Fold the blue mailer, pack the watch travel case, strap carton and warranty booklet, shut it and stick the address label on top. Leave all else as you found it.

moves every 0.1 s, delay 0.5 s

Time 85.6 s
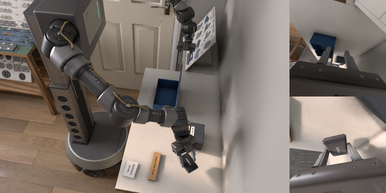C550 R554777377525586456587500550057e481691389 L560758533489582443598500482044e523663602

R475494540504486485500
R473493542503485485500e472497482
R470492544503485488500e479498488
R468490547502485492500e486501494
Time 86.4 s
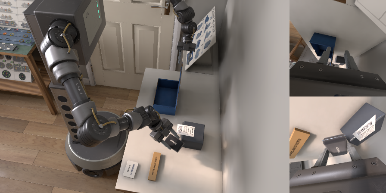C550 R537772404565573478560468573057e454694368 L560758533489582443598500482044e523663602

R477494549498488503500e512512513
R490496539497492504500
R501499534496495504500
R506500531496496504500
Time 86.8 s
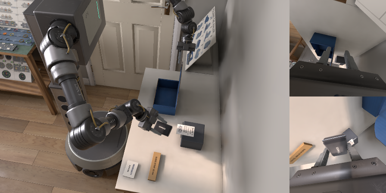C550 R525769421572569492544463582057e450696367 L560758533489582444598500482044e523663602

R507501529496496504500
R509500524496497504500
R509500521496498504500e489552542
R509501518495498504500e487555551
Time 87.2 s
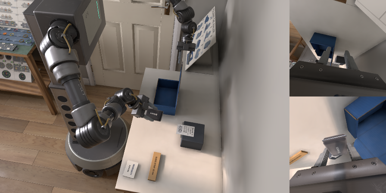C550 R514766441570572503530467589057e454700372 L560758533489582443598500482044e523663602

R511502520495498504500e490552561
R515502527494498505500e490555585
R517503533493497506500e489549600
R518504539492496507500e495532594
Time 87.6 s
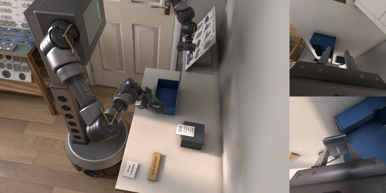C550 R517766454566575503526473593057e459709382 L560758533489582444598500482044e523663602

R521504545490496507500e510511574
R522506546491496507500e526493545
R519515539492496506500e537481512
R513525526495496504500e539475490
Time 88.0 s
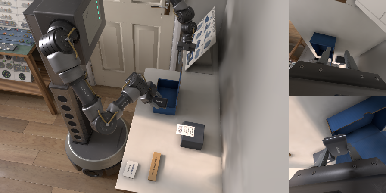C550 R522766462562579501524480595057e454731407 L560758533489582444598500482044e523663602

R507532512e534475478
R502535502
R500536499500499500500
R500531498
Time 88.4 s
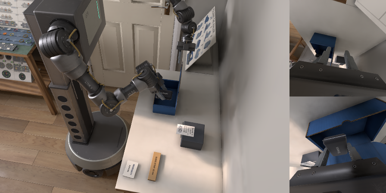C550 R530768478553585494521493597057e458737437 L560758533490582443598500482044e523663602

R500518499
R501506499500499500511
hold
hold
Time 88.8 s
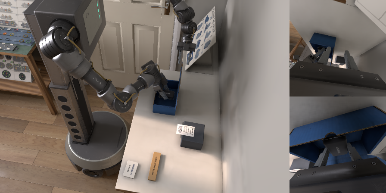C550 R534778488549587491518500598057e471728432 L560759533489582443598500482044e523663602

hold
hold
hold
R499476501
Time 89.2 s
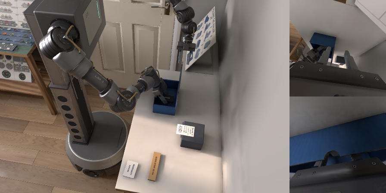C550 R534788488549587491518500598057e474725429 L560758533489582443598500482044e523663602

R499454500500499499500
R498449491499496494500
R497460482498494489500
R498475478498492487500
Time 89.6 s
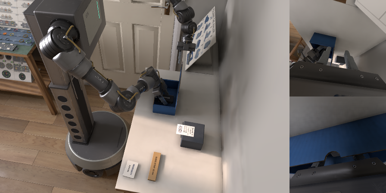C550 R534789488549587491518500598068e474725429 L560758533489582443598500482044e523663602

R498487480498491487500
R497495478498491489500
R494497472497488492500e532436444
R493498467495485496500e521440449
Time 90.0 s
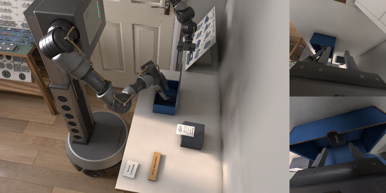C550 R534775487552585493515500599068e468730431 L560758533489582443598500482044e523663602

R492498466493484503500
R493498470492485510497
R494498473492486513500e491497486
R495498472491488514500e503487491
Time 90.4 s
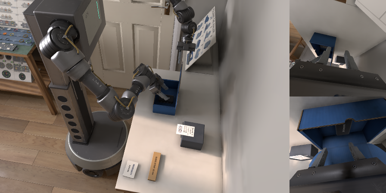C550 R533768478567574497504501600068e476717411 L560758533489582444598500482044e523663602

R495499470491488515500
R494501467492487514500
R492503461493485512500
R491503454493484510500
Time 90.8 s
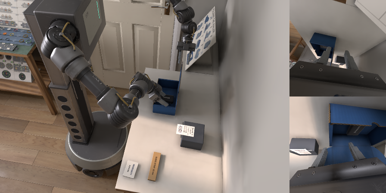C550 R530767467567574504485508599068e478702394 L560758533489582443598500482044e523663602

R490504450494483510500
R491505450495482509497
R491505450495482509500e480481473
R491505449495482508500e483481478
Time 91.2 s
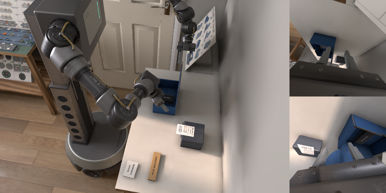C550 R528766454548587506462515591065e478696389 L560758533489582443598500482044e523663602

R490504448495483508500
R489505448495483509500
R490505448494482509500
R490505448494482508500
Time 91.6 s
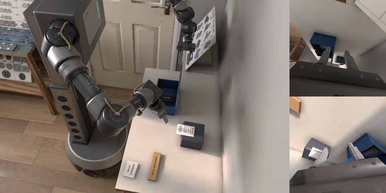C550 R525768437536593507442516580065e470689377 L560758533489582444598500482044e523663602

R490505449495482508500
R491504448495483508497
R490504448494482509500
R491504452495484508500e504490500
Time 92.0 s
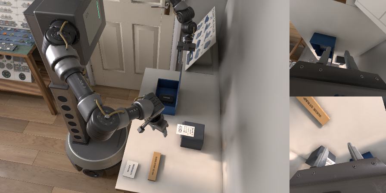C550 R520770413521597508421512559062e464682368 L560758533489582443598500482044e523663602

R495502471497490505500
hold
R500500500
hold
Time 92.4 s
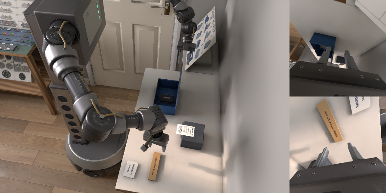C550 R516772392508600504407506537062e461678365 L560758533489582443598500482044e523663602

hold
hold
hold
R499503500
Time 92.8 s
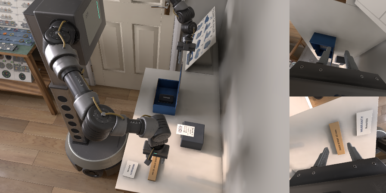C550 R514773379500600501402500522059e462676365 L560758533489582444598500482044e523663602

R499516501
R500529502
R500532502
R500527501
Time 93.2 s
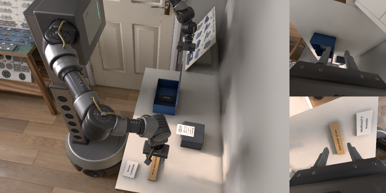C550 R514773379500600500402500522059e462676365 L560758533489582443598500482044e523663602

R500523500
R500520500
R500512500
hold
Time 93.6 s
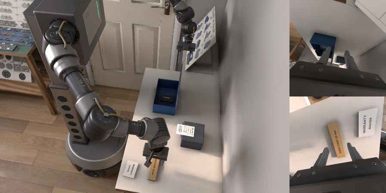C550 R514781380500600500402500522059e463679367 L560758533489582443598500482044e523663602

R500500500
R499500500499500500471
hold
hold
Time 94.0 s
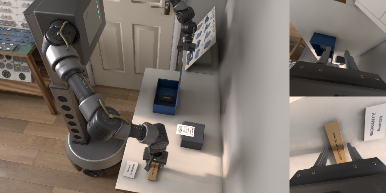C550 R514791380500600500402500522059e465685371 L560758533489582444598500482044e523663602

hold
hold
hold
R500500500501500500492
hold
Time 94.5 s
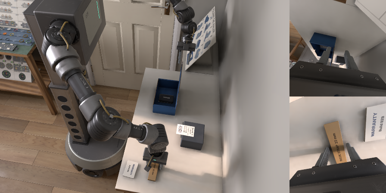C550 R514791380500600499402500522054e465686371 L560758533489582443598500482044e523663602

R500499500
R500494500
R500485500
R500472500
R500464500
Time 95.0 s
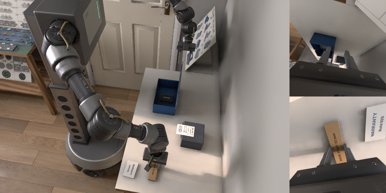C550 R514791380500600500402500522036e465686371 L560758533489582443598500482044e523663602

R500474501
R500490500
R500499500
hold
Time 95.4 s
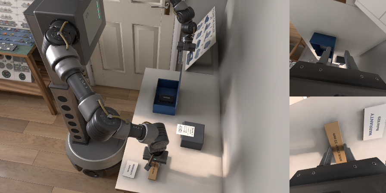C550 R514788380500600500402500522036e464684370 L560758533489582444598500482044e523663602

hold
R504494523499498500500
R508489545498496501500e520498513
R510486557498495502500e528497519
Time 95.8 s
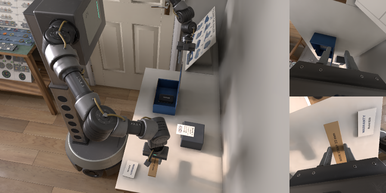C550 R514779380500600500402500522036e463679367 L560758533489582443598500482044e523663602

R510487557499496503500
R510488557500497502500e531496525
R510489557501498501500e531492526
R509491557503500499500
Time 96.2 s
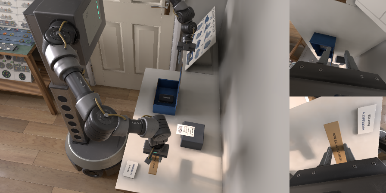C550 R514778382500600500402500521036e464679367 L560758533489582444598500482044e523663602

R509493558506502498500
R510494560507504498500
R511495560508505497500
R510495559508504497500
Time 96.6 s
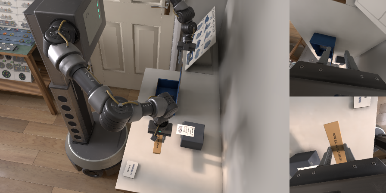C550 R519772409497600498401498515036e475678376 L560758533489582443598500482044e523663602

R510495560507504497500
R510497559e521504535
R510499559e525502545
R510501558497499500500e530493557
